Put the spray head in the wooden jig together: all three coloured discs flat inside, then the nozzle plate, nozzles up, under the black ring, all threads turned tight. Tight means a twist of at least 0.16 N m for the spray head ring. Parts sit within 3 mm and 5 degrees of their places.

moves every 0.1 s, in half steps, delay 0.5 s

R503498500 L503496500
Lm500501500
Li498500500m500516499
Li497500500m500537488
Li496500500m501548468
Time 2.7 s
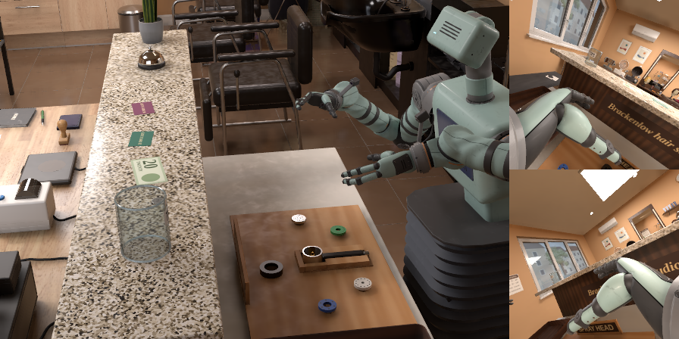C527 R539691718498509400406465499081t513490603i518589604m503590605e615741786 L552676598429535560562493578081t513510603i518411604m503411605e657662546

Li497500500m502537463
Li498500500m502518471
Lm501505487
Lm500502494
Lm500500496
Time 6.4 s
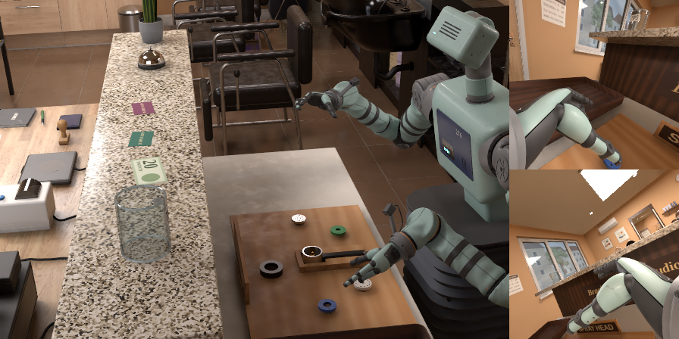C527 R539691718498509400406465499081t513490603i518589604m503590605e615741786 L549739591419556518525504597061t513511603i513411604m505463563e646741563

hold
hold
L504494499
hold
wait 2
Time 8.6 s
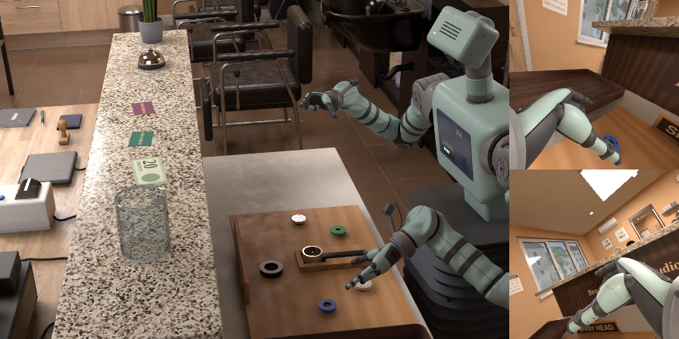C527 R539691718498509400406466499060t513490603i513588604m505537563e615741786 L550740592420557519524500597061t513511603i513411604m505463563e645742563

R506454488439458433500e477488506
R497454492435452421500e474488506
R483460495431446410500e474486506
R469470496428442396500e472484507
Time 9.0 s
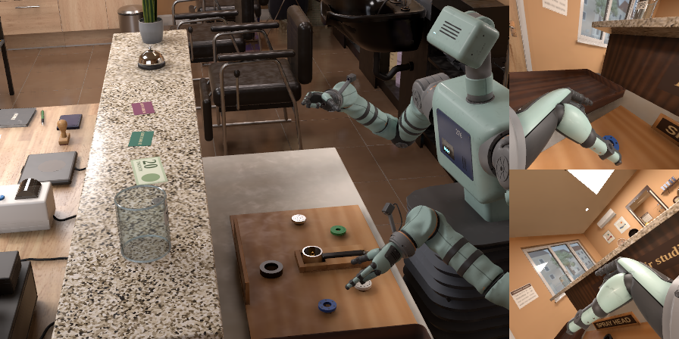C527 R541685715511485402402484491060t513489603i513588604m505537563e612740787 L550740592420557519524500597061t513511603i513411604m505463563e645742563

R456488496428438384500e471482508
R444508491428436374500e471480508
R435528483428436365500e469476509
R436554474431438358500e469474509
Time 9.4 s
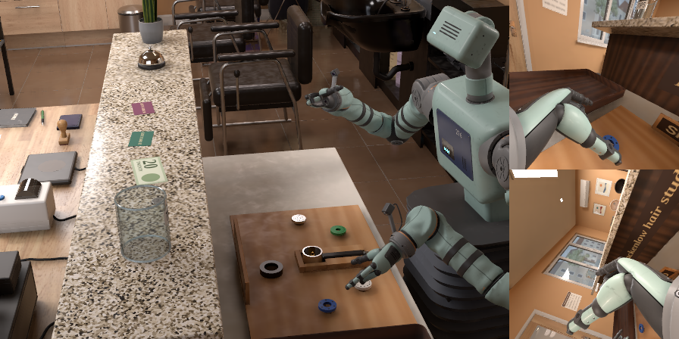C527 R541674714518433428413524456060t513489603i513588604m505537563e606737788 L550740592420557519524500597061t513511603i513411604m505463563e645742563

R444578465431440353500e472472510
R459596456435444347500
R479608451438452345500
R499614450442460344500
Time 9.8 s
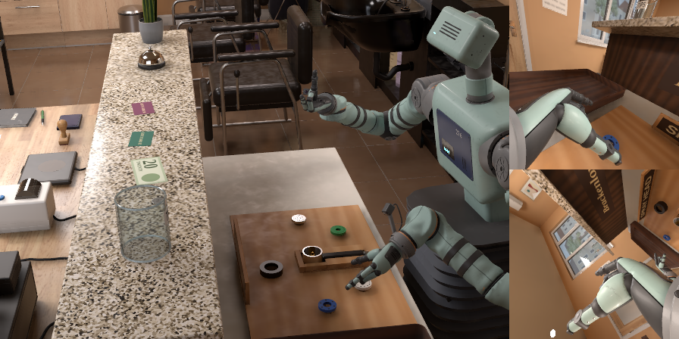C527 R528673714464411473480536409060t513489603i513588604m505537563e600733790 L550740592420557519524500597061t513511603i513411604m505463563e645742563

R521612453449468346500e473464511
R539602459456478351500e474462513
R549590466463486358500e476466509
R558578474470492366500e479468506
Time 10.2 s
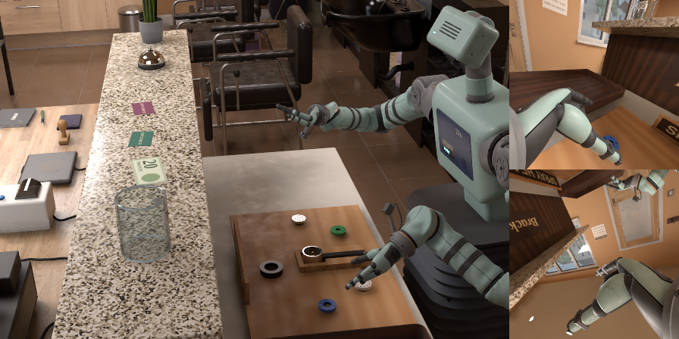C527 R515695705405481474531471409060t513489603i513588604m505537563e594728791 L550740592420557519524500597061t513511603i513411604m505463563e645741563

R562562481476498376500
R558548487483502388500
R554534490488504402500
R546524494492506417500
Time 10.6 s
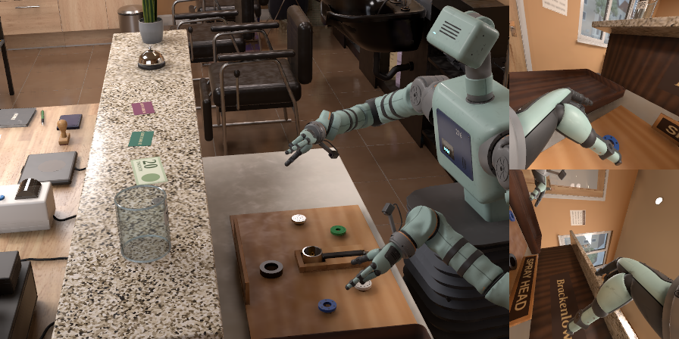C527 R521722694443563447481427434060t513489603i513588604m505537563e590722793 L550740592420557519524500597061t513511603i513411604m505463563e645742563

R539516497495506433500
R530510499496504450500
R520504499498502468500e496500498
R510500500500500484500e498504497
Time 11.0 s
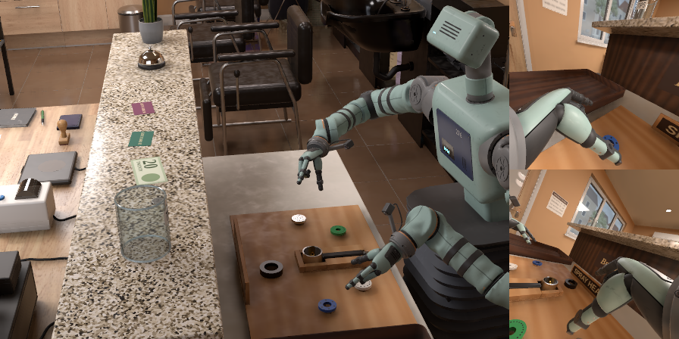C527 R536737690510574434426460445060t513489603i513588604m505537563e587716794 L550740592420557519524500597061t513511603i513411604m505463563e645742563

hold
R502496499500500500500
hold
hold
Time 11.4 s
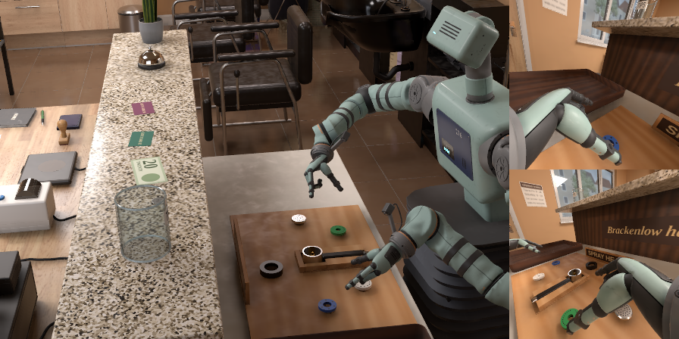C527 R544740689539560430414496449060t513489603i513588604m505537563e586714795 L550740592420557519524500597061t513511603i513411604m505463563e645742563

hold
hold
R503494500
R504494499
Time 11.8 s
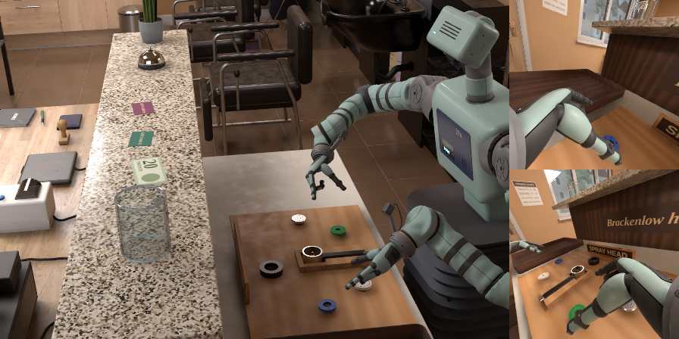C527 R545740689541558430414500449060t513489603i513588604m505537563e585714794 L550740592420557519524500597061t513511603i513411604m505463563e645742563

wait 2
R503518498t500501501i500498501 L498516501t500498500i500502500e507510509
R505538493t500504501i500495501 L494536502t500495501i500505501e515522522
R508546491 L491546502t500495501e515526529
R511546488t500505501 L490548503t500494501i500506501e514524530
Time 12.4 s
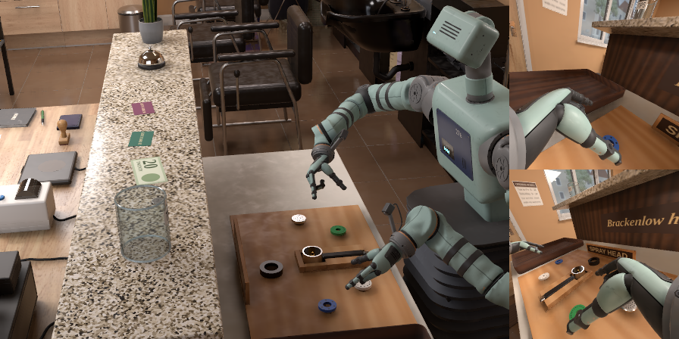C527 R545740689541558430414500449060t513489603i513588604m505537563e585713795 L550740592420557519524500597061t513511603i513411604m505463563e645742563

R510538487t500509502i500492501m500500499 L488540504t500497501i500502501e509522531
R507528489t500501500i499500500m500499500 L490528503e505522529
R503514495t500502501i500497501m500499500 L496514501e504514517
Rt500509502i500490501m500500498 Le502504506
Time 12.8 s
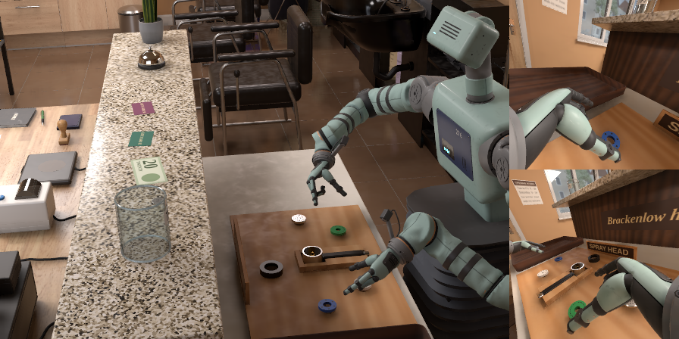C527 R546747688541558430414500449056t513492604i513583605m505537563e587719793 L548747592420557519524500597055t513507604i513415605m505463563e648745567

Rt500499500i500499500m500501500
Rt500505501i500494501m500500499
R503498500t500511501i500491500m500500497 L500500500t500499500i500502500
Rm500500497 L486510501t500497500i500504500e491510515
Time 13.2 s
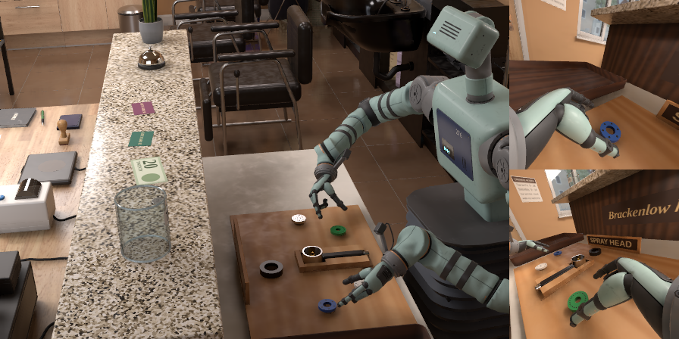C527 R547754686541558430414500449050t513496605i513580606m505536562e588724791 L546754593420557519524500597052t513504605i513417606m505463563e649750573

Rt500509501m500500497 L474522503e486518527
Rt500488497i500515498m500500503 L470528504t500497499i500503499e482516522
L473526504t500497499i500503499
L481520502t500497500i500504500
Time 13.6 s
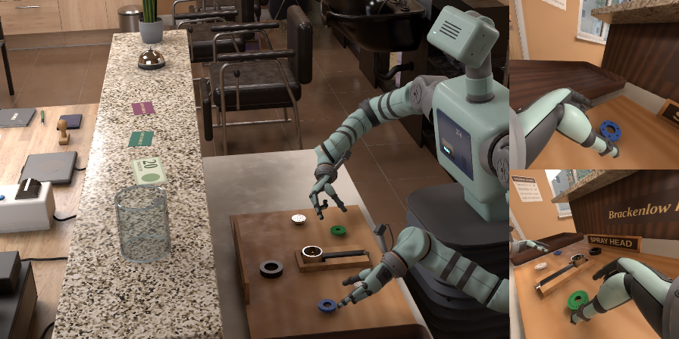C527 R547754686541558430414500449040t513502606i513573607m505536561e588724791 L546754593420557519524500597051t513504605i513418606m505463563e649749573

Ri500506499 L490514500t500499500e494506512
L496506501t500494501i500507501m500500498e499506511
Rt500499500 Lt499498500i499501500m500500499
Lt500498500i500502500
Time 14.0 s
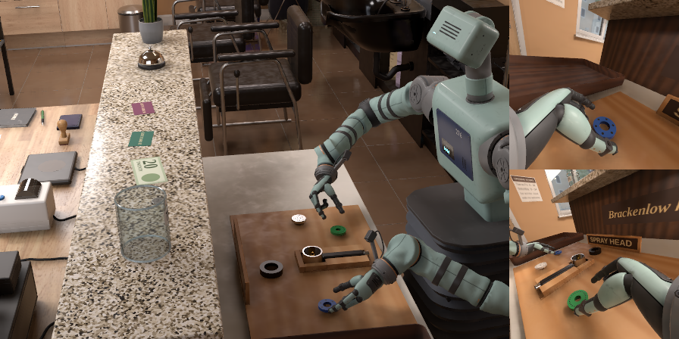C527 R547754686541558430414500449042t513502606i513577606m505536561e588724791 L539760594420557519524500597044t513500604i513423605m505463563e646753578

Lt500495500i500505500m500500498
Lt500498500i500501500m500500501
Lt500493500i500505500
Lt500491500i500509500
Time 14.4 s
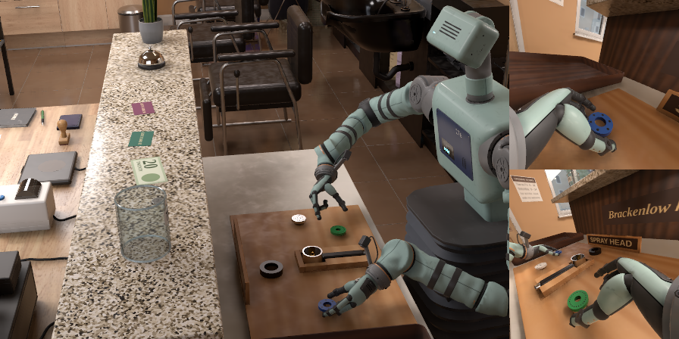C527 R547754686541558430414500449051t513496604i513583605m505537562e588724791 L537763594420557519524500597038t513496605i513428606m505463562e645753580

Lt500491500i500511500
Lt500491500i500505500
Lt500501499i500503499
Lt500497499i500507499m500500499
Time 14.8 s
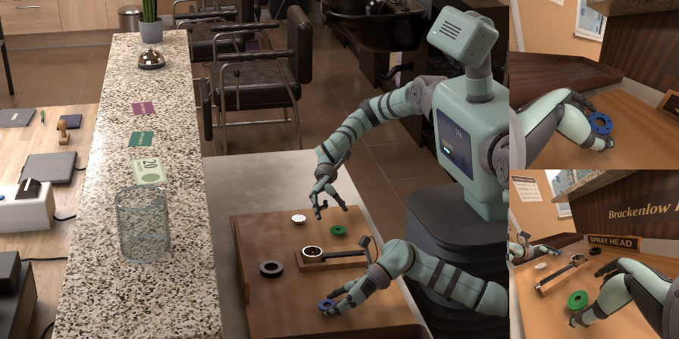C527 R547754686541558430414500449051t513496604i513583605m505537562e588724791 L537763594420557519524500597034t513493605i513430606m505463562e645753580

Lt500495499i500510498m500500497
Li500508499
Lt501492499i501507499m500500497
Lm500500497
hold
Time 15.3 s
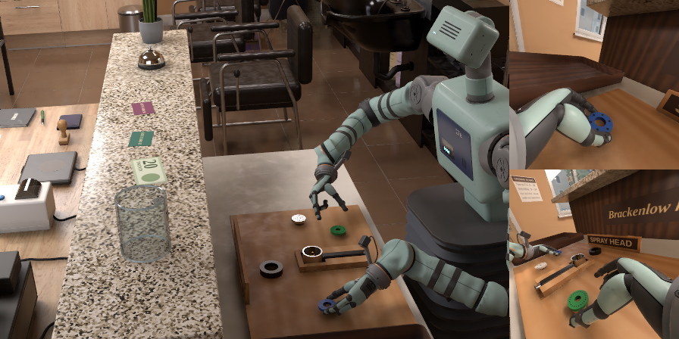C527 R547754686541558430414500449051t513496604i513583605m505537562e588724791 L537762594420557519524500597024t513487605i513437606m505463563e645753580

hold
L502478503t500493499m500500497
L502458512500504500500
L503448533500520500500
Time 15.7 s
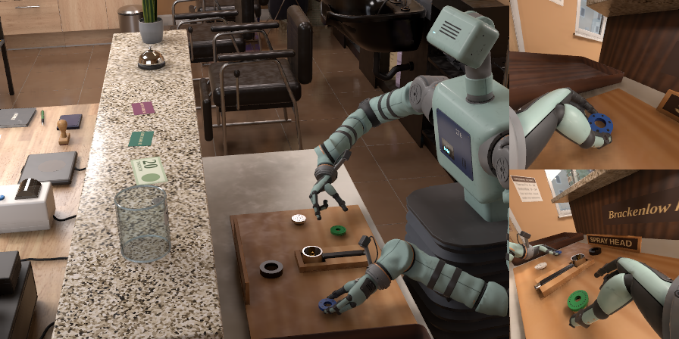C527 R547754686541558430414500449051t513496604i513583605m505537562e588724791 L537763594420557519524500597024t513487604i513439605m505463559e645753580

L504446556500538500500e486476460
L503456577500552500500e482466448
L504468592500558500500e474466452
L505484596500556500500e470468460
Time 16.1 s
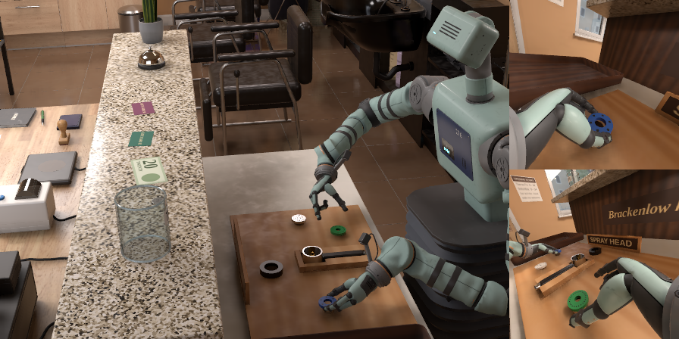C527 R547754686541558430414500449051t513496604i513583605m505537562e588724791 L537758595420557520525500597024t513487604i513439606m505463556e644754580

L504496589500550500500e469472468
L503500572503540500500
L503504552503528500500
L504502527500514500500
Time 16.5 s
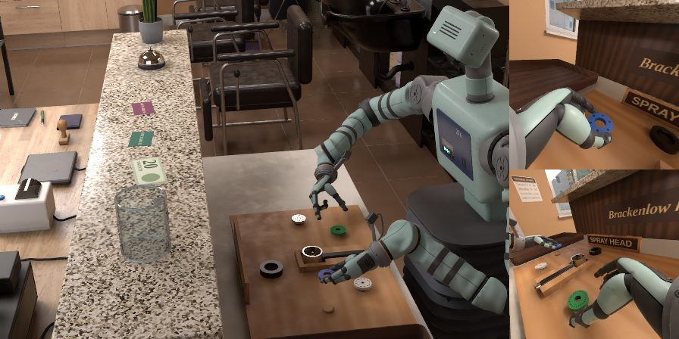C527 R547754686541558430414500449051t513496604i513583605m505537562e588724791 L538749612432557546557500582024t513487604i513439606m505463555e640748572

hold
hold
hold
R509510485t500506500i500494500 L488498520
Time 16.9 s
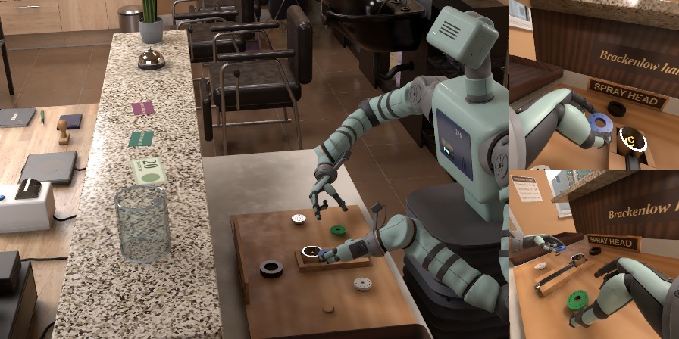C527 R547754686541558430414500449051t513496604i513583605m505537562e588724791 L539750628448557564578500562024t513487604i513439606m505463555e635744568

R514526473 L476498540
R513530472i500495500 L472500545
R511528476t500501500i500499500 L474504544e462512536
R511520481t500505500i500494500m500500499 L479510535
R509512485t500502500i500498500m500500501 L489514524
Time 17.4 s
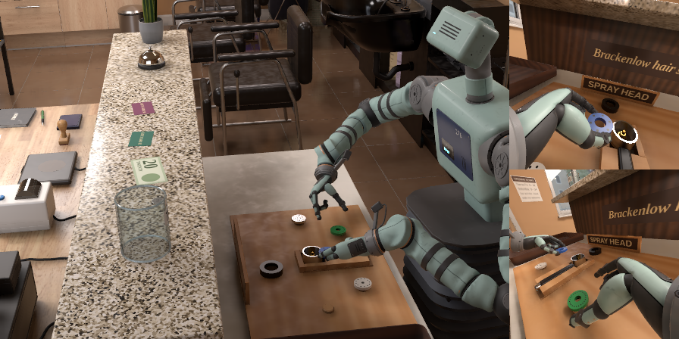C527 R547754685541558430414500449051t513496604i513583605m505537562e588725790 L539750630450557565579500561024t513487604i513439606m505463555e632745569

R505506493t500504500i500496500m499500500 L494516512
R502500499t499500500i500501500m500500501 L498514504
Rt499500500
Rt500499500
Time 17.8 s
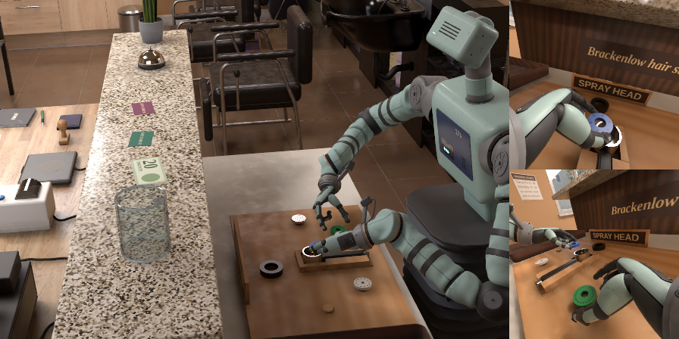C527 R550761679541558430414500449043t513501604i513577605m505537562e589731785 L533751640450557565579500561024t513487604i513439606m505463555e625748577

L502498499
hold
Rt500502500i500497500
Rt500508500i500491500
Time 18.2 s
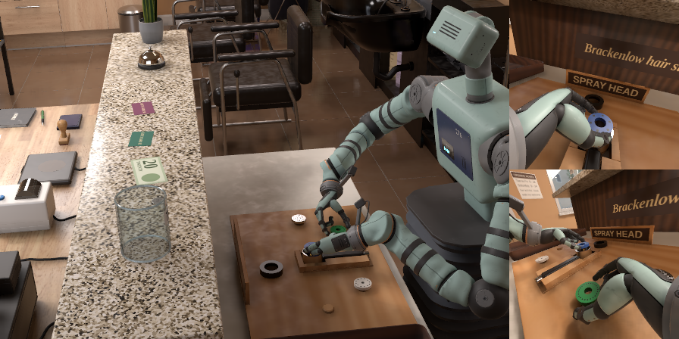C527 R550763678541558430414500449038t513505604i513573605m505537562e589732784 L531755642450557565579500561024t513487604i513439606m505463555e625750579

Rt500512500i500488500
Rt500511500i500488500
Rt500510500i500495500
Rt500499500i500499500
Rt500501499i500495499m500500499
Rt501503499i501492499m500500497
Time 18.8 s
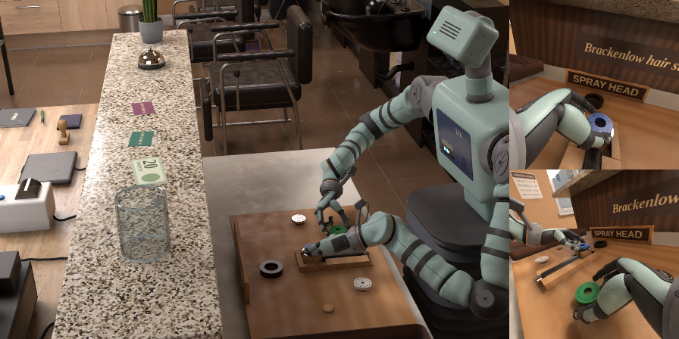C527 R550763678541558430414500449033t513508605i513569605m505537563e589732784 L531755642450557565579500561024t513487604i513439606m505463555e625750579

Ri501493499
Rt501507499i501493499m500500497
Rt500508499m500500497
hold
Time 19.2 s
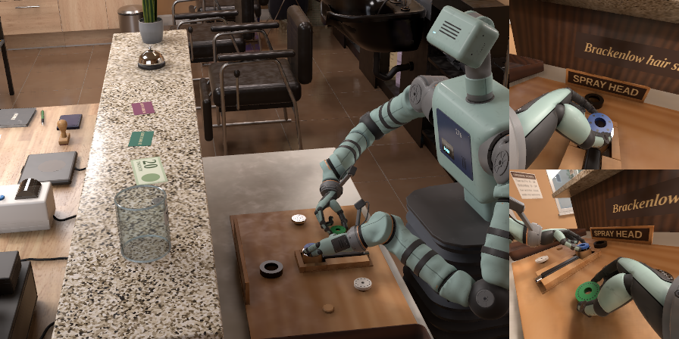C527 R550763678541558430414500449024t513513605i513563605m505537562e589732784 L531755642450557565579500561024t513487604i513439606m505463555e625750579

Rm500500497
R502494499 Lt500494500i501506499m500500499
R500482497 L503496500t500498500i500502500m500500499
R496468495m500500498 L503494500t500501500i500499500m500500501
R484456487500498500500 L502492499t500501500i500498500m500500501
